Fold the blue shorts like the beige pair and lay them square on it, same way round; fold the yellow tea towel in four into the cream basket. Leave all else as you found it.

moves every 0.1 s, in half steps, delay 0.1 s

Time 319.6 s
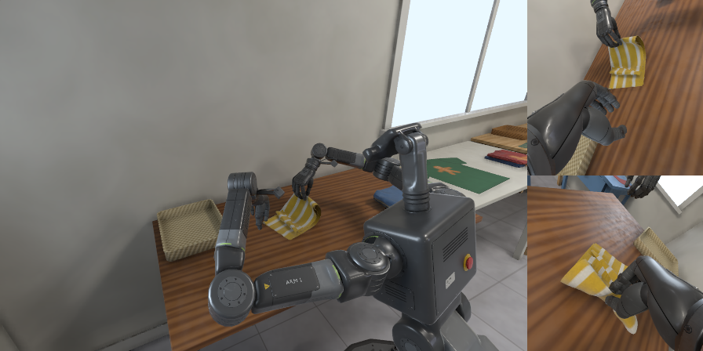C525 R542655518495600495424493435000t516531623i521546624m504545624r487547621l472549609e633624521 L495635445500600500470500405034t515478624i521429625m504429625r487428622l473426609e479619353

R491474489
R487470486502502499500
R486466484502502499500
R486464484e481474495
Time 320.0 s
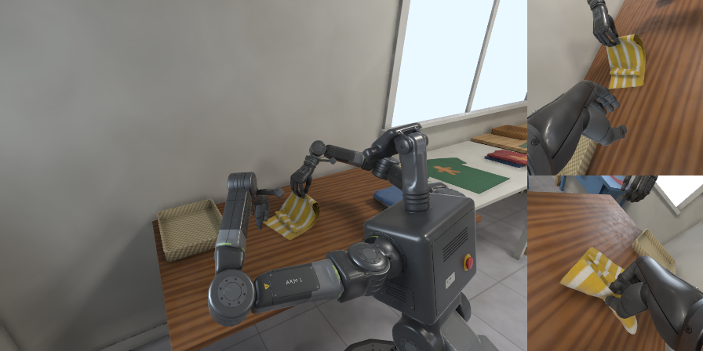C525 R539650516495600496424494436000t516531623i521546624m504545624r487547621l472549609e631622521 L495635445500600500470500405034t515478624i521429625m504429625r487428622l473426609e479619353

R485466486500502500500
R485466486501504498500
R485466486
R488464484
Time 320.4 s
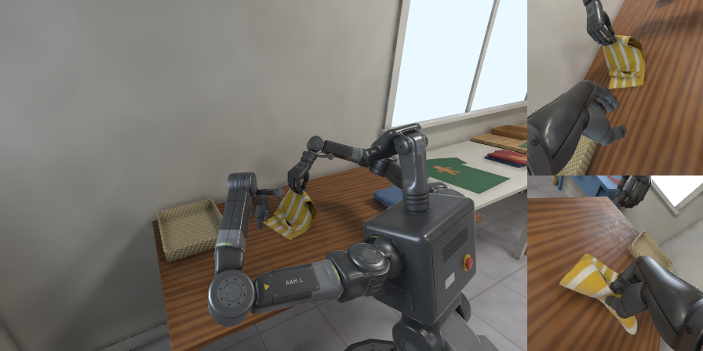C525 R536644513496600496423495437000t516531623i521546624m504545624r487547621l472549609e627617519 L495635445500600500470500405034t515478624i521429625m504429625r487428622l473426609e479619353

R488466484502502501500
R487468486
R487470486502502499500
R491476489501502498500
